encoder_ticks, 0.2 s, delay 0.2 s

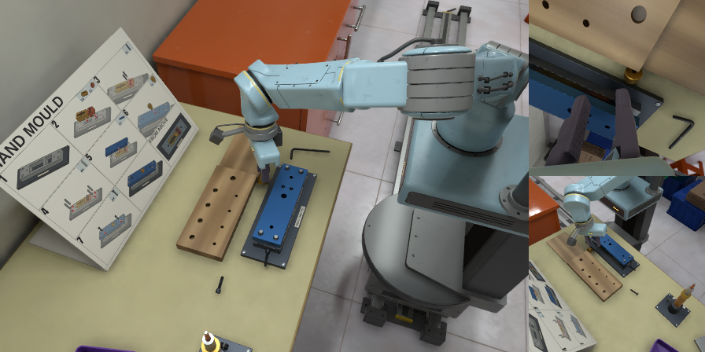R joints -70 60 -65 103 49 84 99, 490 300 805, -8 22 -97, 54 -81 -23, 29. Torso joints 429. Camera 289 852 1520, 21 -58 -79, -95 -33 -1
1255,2730,1311,3220,2605,3006,3170,29,429

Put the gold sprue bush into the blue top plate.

1284,2771,1296,3169,2526,3090,3325,29,429
